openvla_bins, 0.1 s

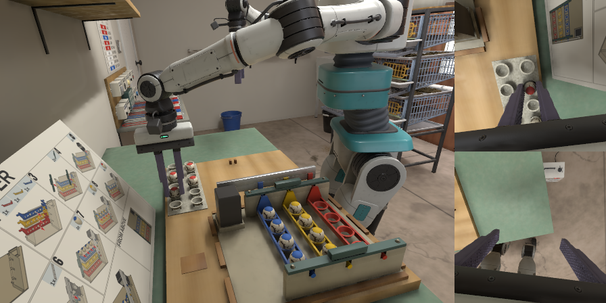R 50 -292 1057, 7 92 39, 13 -40 91, 128. L -134 97 675, 7 92 39, -97 15 -17, 25. Base. Camera 396, -7 -92 -39

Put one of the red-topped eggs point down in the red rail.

128 128 128 128 128 128 255 128 128 128 128 128 128 44 128 128 128
